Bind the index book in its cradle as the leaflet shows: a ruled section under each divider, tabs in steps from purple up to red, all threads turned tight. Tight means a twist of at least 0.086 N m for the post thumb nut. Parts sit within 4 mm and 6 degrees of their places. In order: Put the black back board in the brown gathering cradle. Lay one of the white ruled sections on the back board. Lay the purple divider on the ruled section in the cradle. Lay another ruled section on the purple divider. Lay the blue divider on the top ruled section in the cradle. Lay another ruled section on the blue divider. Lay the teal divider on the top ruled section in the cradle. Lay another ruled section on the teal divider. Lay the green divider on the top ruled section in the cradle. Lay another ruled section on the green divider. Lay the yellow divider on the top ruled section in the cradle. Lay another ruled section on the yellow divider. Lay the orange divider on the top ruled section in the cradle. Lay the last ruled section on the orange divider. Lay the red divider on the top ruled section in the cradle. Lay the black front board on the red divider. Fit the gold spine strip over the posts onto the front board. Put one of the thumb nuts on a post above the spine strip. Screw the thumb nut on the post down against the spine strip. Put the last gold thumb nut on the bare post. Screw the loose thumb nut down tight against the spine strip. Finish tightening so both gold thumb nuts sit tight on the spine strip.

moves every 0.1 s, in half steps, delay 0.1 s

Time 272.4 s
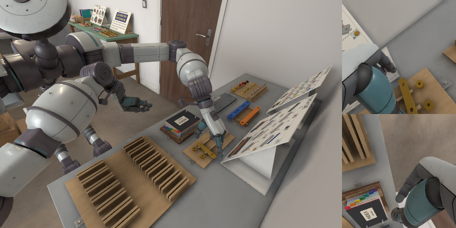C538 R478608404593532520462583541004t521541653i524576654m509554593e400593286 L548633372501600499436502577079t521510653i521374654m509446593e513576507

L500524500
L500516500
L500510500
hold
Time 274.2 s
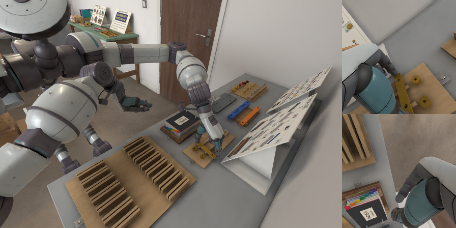C538 R478608404593532520462583541004t521541653i524576654m509554593e400593286 L548638372501600498436502577066t521501654i521384655m509446588e513578507

L500502500t500495500i500504500m500500498
L500490500t500496500i501504500m500500497
L500478503t500495500i501504500
L497462507t500494500i500506500m500499497
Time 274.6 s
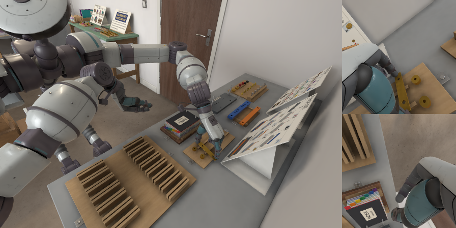C538 R478608404593532520462583541004t521541653i524576654m509554593e400593286 L548638372501600499436502577059t522496654i521389656m509446585e513578507

L498452514t500493500i500506500m500499497e495480513
L495456521500498500500t500505499i500496499m500500510
Lt500504499i500497499
L498496504t500501499i500501499
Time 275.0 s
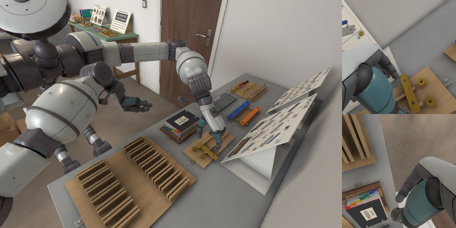C538 R478608404593532520462583541004t521541653i524576654m509554593e400593286 L547628375502600498435502576054t522493654i522391655m509446587e511575511

Li500504500
Lt500496500i500505500
Lt500495500i500505500
hold
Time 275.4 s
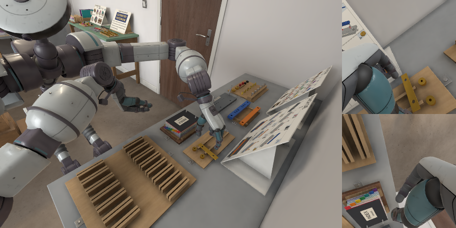C538 R478608404593532520462583541004t521541653i524576654m509554593e400593286 L547628375501600498435502576051t522491653i522395655m509445593e511575511

Lt500501500i500497500
L500498497t500506500i500492500
L502492496t500510500i500489500
L503484493t499511500i499489500
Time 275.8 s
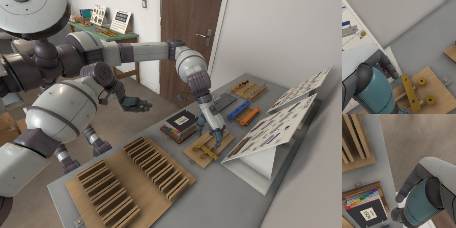C538 R478608404593532520462583541004t521541653i524576654m509554593e400593286 L547628375501600498435502576051t522491653i522394655m509445593e511575511

L503480490t499511500i499489500
L504486488t500511500i500489500
L502496486500502500500t500509499i500492499
L502504489
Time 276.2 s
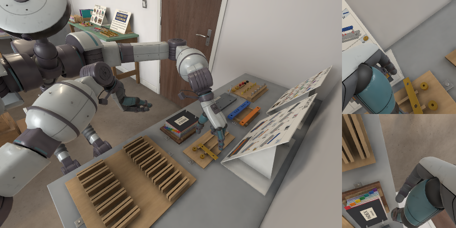C538 R478608404593532520462583541004t521541653i524576654m509554593e400593286 L547625373501600498435502576075t521507654i521377654m509445593e512574508

L503506493t500502500
L503506498
hold
L500500500
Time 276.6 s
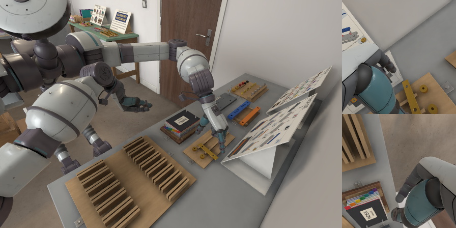C538 R478608404593532520462583541004t521541653i524576654m509554593e400593286 L548626372501600499436502577080t521511653i521375654m509445593e513574507

hold
Lt500499500
L500506500
L502514499501500502500
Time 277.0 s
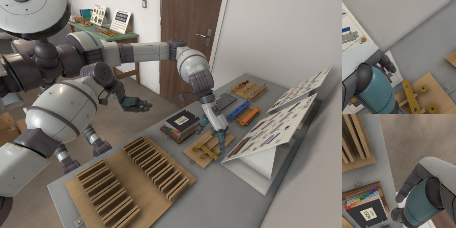C538 R478608404593532520462583541004t521541653i524576654m509554593e400593286 L548626372501600498436502577079t521509653i521374654m509445593e513574507

L502524496
L502534496503500500500
L502538496504500502500
L502538496e503506490
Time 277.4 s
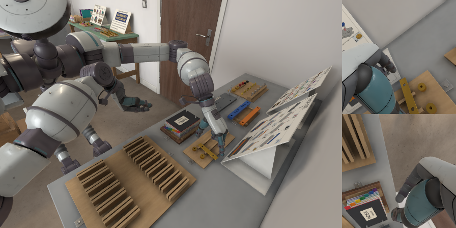C538 R478608404593532520462583541004t521541653i524576654m509554593e400593286 L548632371500600500436500577078t521509653i521374654m509445593e513577505

L502532496e503504490
L502526499e500504500
L500520500500500500500
L500516500
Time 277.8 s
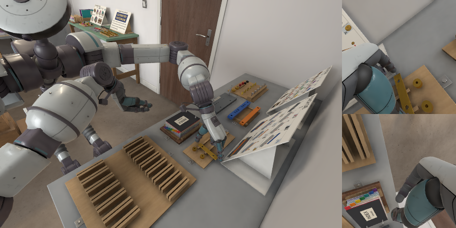C538 R478608404593532520462583541004t521541653i524576654m509554593e400593286 L549638370499600501436499577078t521509653i521374654m509445593e514577504

L500516500
L500512500
L500508500
hold
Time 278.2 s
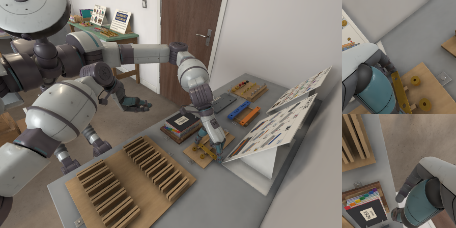C538 R478608404593532520462583541004t521541653i524576654m509554593e399593286 L549641371499600501436499577078t521509653i521375654m509445593e514578504

hold
L500502500i501500500
L500500500t501501500
L500498500
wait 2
Lt500495501i500506501
